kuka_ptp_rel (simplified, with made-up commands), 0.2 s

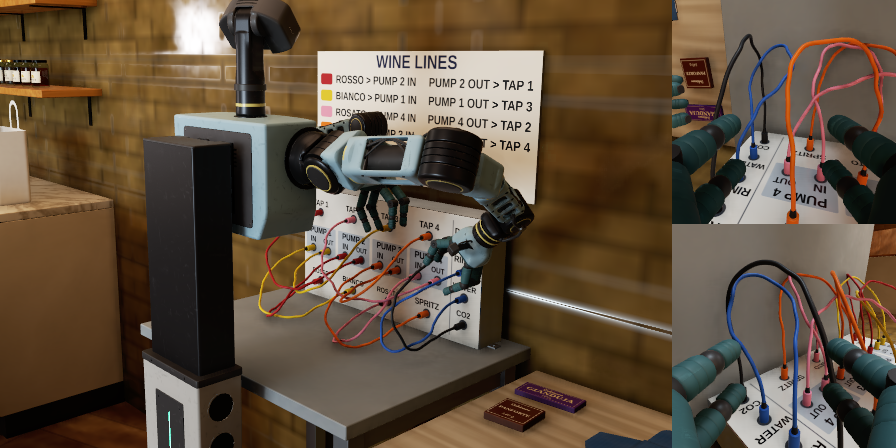R joints 32 100 -55 116 138 -62 -98, 334 -293 218, -4 71 -71, -4 71 71, 59, tips 18 -38 131, 19 37 131, -19 37 131, -19 -37 131. L joints 83 6 -77 105 83 -89 9, 335 -118 298, 1 -25 -97, -1 97 -25, 59, tips 19 38 131, 19 -38 131, -19 -37 131, -19 37 131. Torso joints 833. Base. Camera -905 -1302 663, 66 72 -21, 74 -68 1

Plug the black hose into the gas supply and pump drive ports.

R: PTP_REL {A1 0.39, A2 5.63, A3 -1.28, A4 7.97, A5 -5.57, A6 5.07, A7 6.04}
R: GRIP(59.9)
L: PTP_REL {A1 -0.51, A2 6.82, A3 0.10, A4 9.98, A5 1.42, A6 -2.06, A7 4.84}
L: GRIP(60.3)
